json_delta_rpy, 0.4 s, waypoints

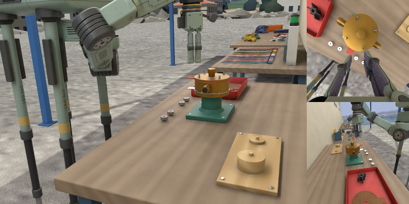R 602 -14 210, 1 0 -100, 53 -85 0, 33. Base. Camera 901 -967 350, -41 86 -29, 91 42 -5

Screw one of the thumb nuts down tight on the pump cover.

{"arm": {"position": {"x": -62.5, "y": -27.8, "z": -74.8}, "rotation": {"roll": 0.2, "pitch": 0.7, "yaw": 43.9}}, "base": {"forward": 0.3, "left": 0.4, "turn_left": 0.0}}
